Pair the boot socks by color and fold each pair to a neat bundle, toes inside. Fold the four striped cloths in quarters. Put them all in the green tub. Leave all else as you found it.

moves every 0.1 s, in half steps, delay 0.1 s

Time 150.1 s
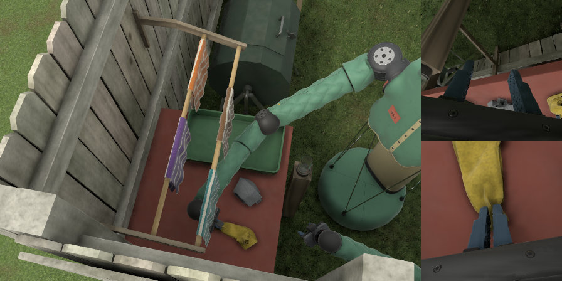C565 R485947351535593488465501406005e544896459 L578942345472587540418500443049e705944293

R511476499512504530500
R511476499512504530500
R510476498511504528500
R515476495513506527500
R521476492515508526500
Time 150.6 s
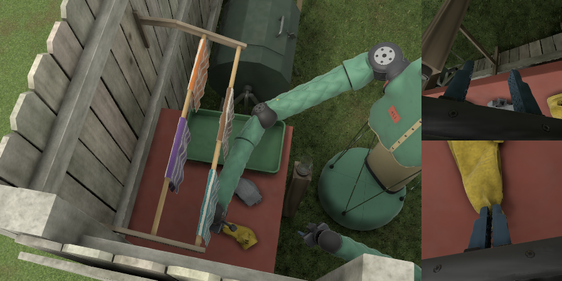C565 R487941350507600497463500407005e541893465 L578942345472587540418500443049e705944293

R523478492513508527500
R526478490512508525500
R526478490512508525500e506496471
R528480489512508525500e506494466
R531484486515510526500e508492461
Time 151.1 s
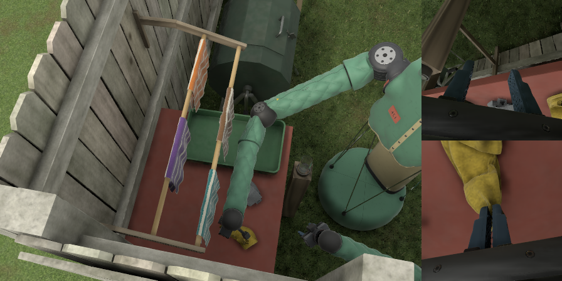C565 R492936347484598508456500410005e540890464 L578942345472587540418500443049e705944293

R532484483514510524500
R535488481515512522500
R538486478515512522500e510474442
R542488476516514524500e510458436
R539488475516514524500e511450433
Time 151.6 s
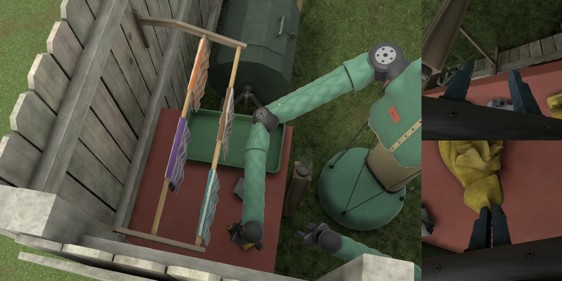C565 R501933342464591523448500415005e542886455 L578942345472587540418500443049e705944293

R538492473515512522500e515454424
R537498470516514521500e524458416
R532508469516514521500e532464408
R531518468516514519500e540468402
R526522470515514517500e546474401
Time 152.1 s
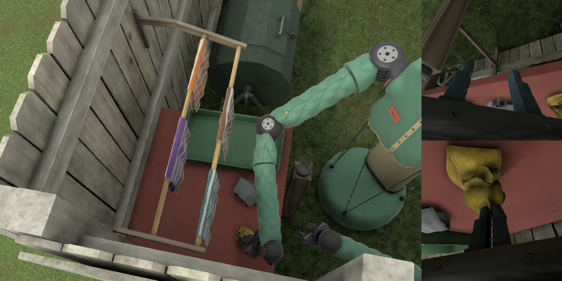C565 R511933334450577540437500422005e545873438 L578942345472587540418500443049e705944293

R517514481510510511500e537482429
hold
hold
hold
hold
